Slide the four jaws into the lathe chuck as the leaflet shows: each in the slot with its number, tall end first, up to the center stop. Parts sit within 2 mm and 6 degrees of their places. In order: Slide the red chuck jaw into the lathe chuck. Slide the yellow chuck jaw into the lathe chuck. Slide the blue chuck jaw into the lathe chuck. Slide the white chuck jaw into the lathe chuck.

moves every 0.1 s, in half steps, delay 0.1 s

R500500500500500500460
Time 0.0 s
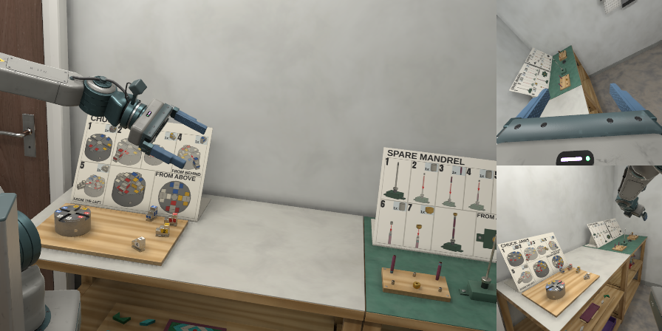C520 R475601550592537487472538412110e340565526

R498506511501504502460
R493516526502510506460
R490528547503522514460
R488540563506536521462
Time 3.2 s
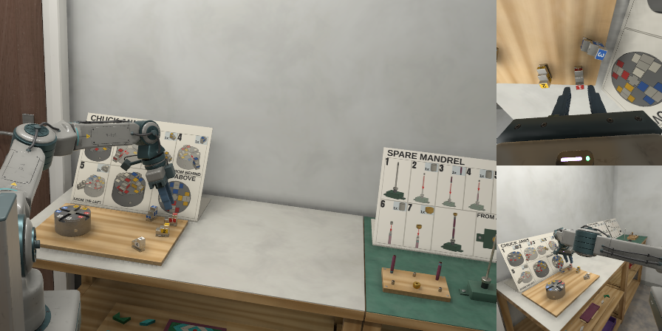C520 R451684651535594498503501600030e376622583

R501502502
hold
hold
R506506498
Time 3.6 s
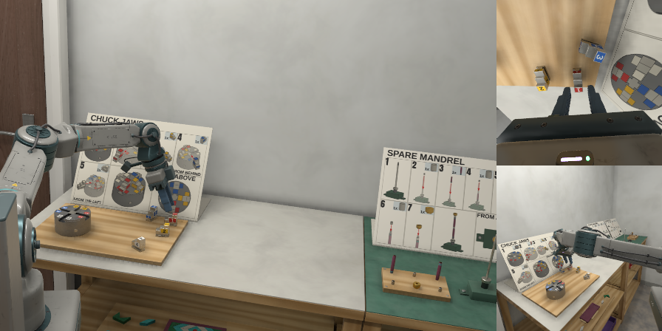C520 R451685651535594499503500600030e376622583

R513514495502498499500
R515526494
R507534497
R500534500e500526504
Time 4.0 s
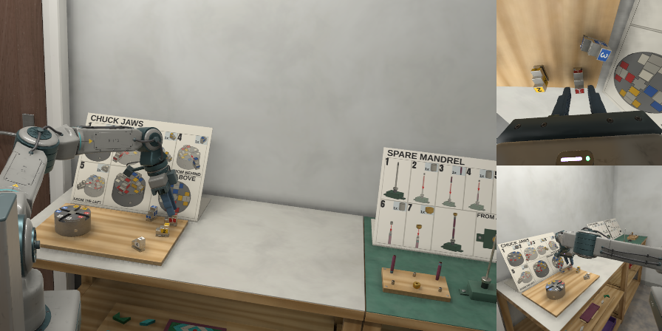C520 R453691650535594500502500600030e377624583

R498528501
R500516500
hold
hold
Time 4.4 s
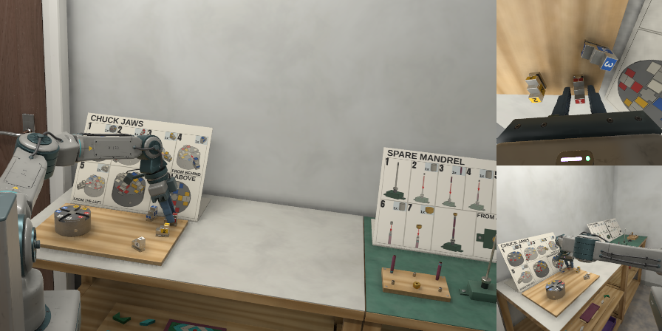C520 R453694650535594500502500600030e377627584

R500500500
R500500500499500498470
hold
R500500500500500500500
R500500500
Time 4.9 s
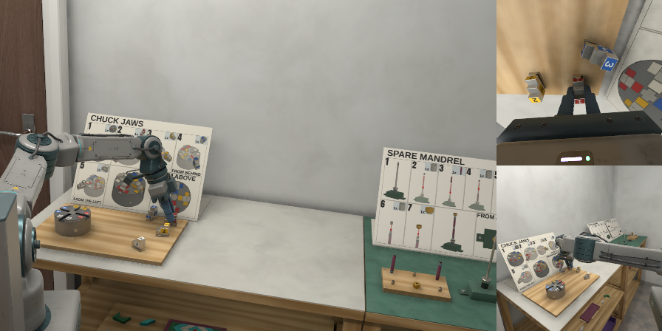C520 R453694651535593499502500600018e376627584

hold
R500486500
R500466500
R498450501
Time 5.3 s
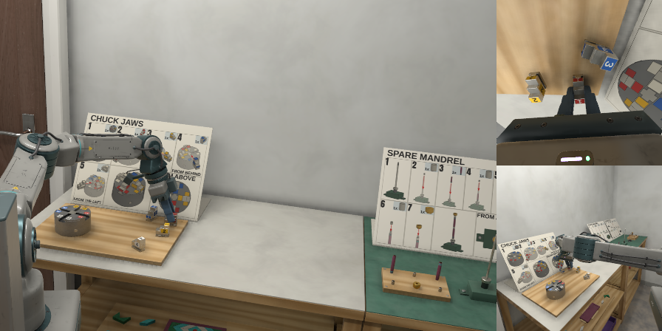C520 R453691651535594500502500600018e376625584

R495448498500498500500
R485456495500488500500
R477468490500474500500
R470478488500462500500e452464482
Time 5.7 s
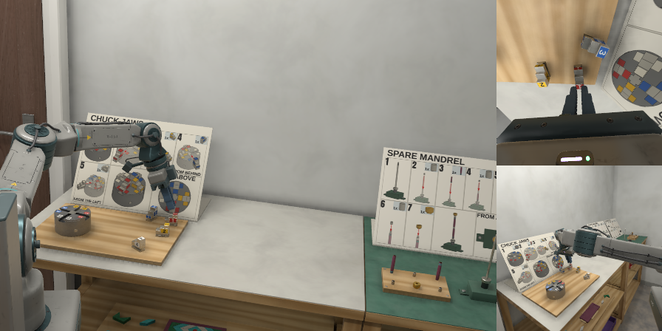C520 R450682650535594503493499600000e372618582

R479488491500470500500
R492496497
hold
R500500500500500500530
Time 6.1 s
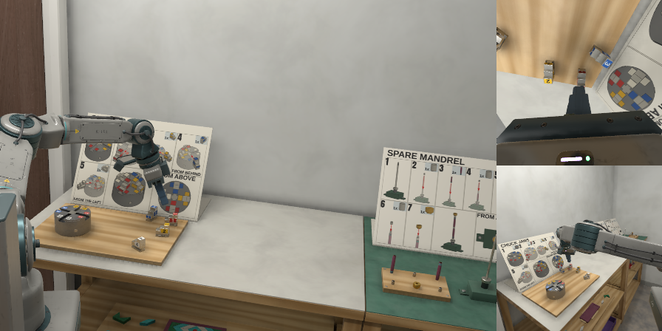C520 R448680649534594508480499598000e368615580

R510502505500510500500
R528504511500522500500
R535516512498528501500
R525524510498524501500
